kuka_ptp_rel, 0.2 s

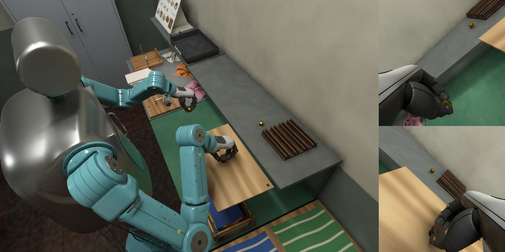R joints 23 31 -29 136 12 -109 50, 396 -208 379, 2 -1 -100, 98 -19 2, 18, tips 15 30 124, 21 63 125, 4 63 125. L joints 32 18 -41 122 10 -102 43, 436 100 371, 4 0 -100, -100 6 -4, 9, tips 15 -37 126, 20 -61 125, 3 -62 126. Torso joints 527. Base. Camera 116 -584 1064, 28 62 -73, 84 -52 -12

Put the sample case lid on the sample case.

R: PTP_REL {A1 -3.36, A2 0.82, A3 -1.01, A4 -0.15, A5 -2.21, A6 3.28, A7 0.87}
R: GRIP(3.1)
L: PTP_REL {A1 -2.09, A2 0.41, A3 -1.36, A4 0.25, A5 -1.39, A6 2.00, A7 0.35}
L: GRIP(0.0)
